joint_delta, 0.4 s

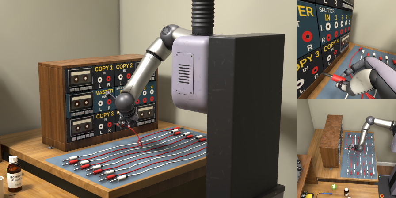R joints 105 9 34 97 59 77 25, 553 -118 887, 68 1 -74, 1 -100 0, 3, tips 14 28 105, 14 49 106, 6 38 53, -9 36 47. Torso joints 819. Base. Camera -802 1023 1334, 71 -68 -19, -69 -72 0

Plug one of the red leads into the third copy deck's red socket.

R469486497434500483479497t501510497i501490497m500500500r500499500 B500500500
